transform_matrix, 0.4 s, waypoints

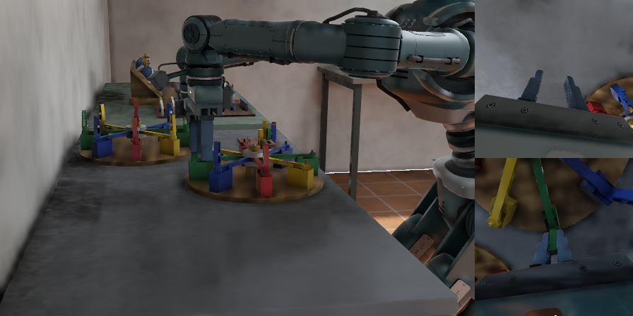R 582 -51 96, 0 0 -100, -21 98 0, 12. L 520 303 170, 0 0 -100, 24 -97 0, 40. Base. Camera 406 1376 427, 5 -97 -24, -100 -5 0
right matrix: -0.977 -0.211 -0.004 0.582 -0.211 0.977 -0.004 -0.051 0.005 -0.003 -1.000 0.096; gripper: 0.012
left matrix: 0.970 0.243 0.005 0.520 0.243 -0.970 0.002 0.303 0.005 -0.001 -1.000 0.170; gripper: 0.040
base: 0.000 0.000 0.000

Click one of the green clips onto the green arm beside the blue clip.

right matrix: -0.977 -0.211 -0.002 0.582 -0.211 0.977 -0.004 -0.051 0.003 -0.003 -1.000 0.096; gripper: 0.023
left matrix: 0.970 0.243 0.005 0.520 0.243 -0.970 0.002 0.303 0.006 -0.001 -1.000 0.171
